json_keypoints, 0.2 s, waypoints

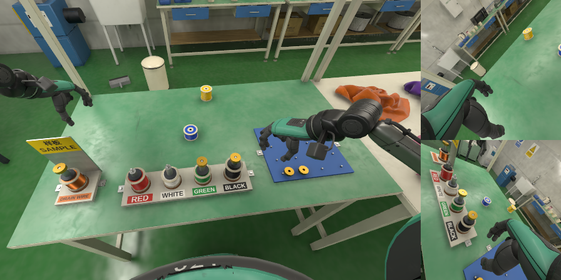R 371 -235 145, 0 1 -100, 81 59 0, 44, tips 14 17 124, 24 76 125, 6 77 125, -10 40 66, -21 39 60. L 585 343 169, 1 -1 -100, -96 29 -1, 74, tips 15 -2 125, 23 -91 125, 7 -91 125, -10 -40 66, -22 -39 59. Base. Head -8 49. Camera 95 -11 569, 62 -9 -78, -13 -99 1
{"right": {"points": [371.1, -235.9, 264.5, 344.9, -253.7, 144.3, 397.0, -215.8, 144.7], "thumb": [14.4, 16.9, 124.4], "index": [24.1, 76.1, 124.9], "middle": [6.1, 76.6, 125.1], "ring": [-9.7, 40.1, 65.7], "little": [-21.4, 39.1, 59.5]}, "left": {"points": [584.0, 343.9, 289.3, 540.0, 357.0, 168.8, 630.1, 329.4, 169.8], "thumb": [15.4, -1.7, 124.5], "index": [23.5, -90.8, 125.3], "middle": [6.7, -91.1, 125.2], "ring": [-9.7, -40.3, 65.8], "little": [-21.5, -39.0, 59.4]}, "base": [0.0, 0.0, 0.000], "head": [-0.135, 0.848]}

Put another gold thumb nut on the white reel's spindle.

{"right": {"points": [367.3, -336.3, 234.5, 337.9, -348.4, 114.3, 397.0, -322.0, 114.7], "thumb": [14.1, 16.2, 124.4], "index": [24.0, 76.0, 124.9], "middle": [6.1, 76.5, 125.1], "ring": [-9.7, 40.1, 65.8], "little": [-21.3, 39.2, 59.0]}, "left": {"points": [583.0, 342.8, 289.4, 539.2, 356.3, 168.9, 629.0, 328.8, 169.8], "thumb": [15.4, -2.4, 124.5], "index": [23.4, -91.0, 125.3], "middle": [6.7, -91.3, 125.2], "ring": [-9.8, -40.2, 65.9], "little": [-20.9, -39.0, 58.3]}, "base": [0.3, 0.1, 0.000], "head": [-0.137, 0.846]}
